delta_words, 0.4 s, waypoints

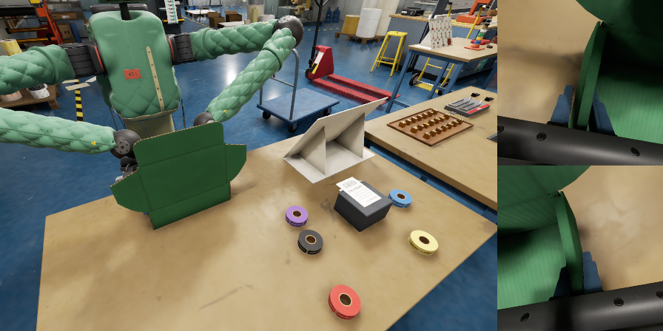R -305 584 515, 20 92 -35, -86 -1 -51, 10. L -91 588 641, 20 92 -34, -87 0 -50, 22. Base. Camera 611, 1 62 79, 100 -1 0

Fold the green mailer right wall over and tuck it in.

R down 15 tipaway 0 close 3 L left 3 up 56 away 5 tipaway 0 open 26 B500500500
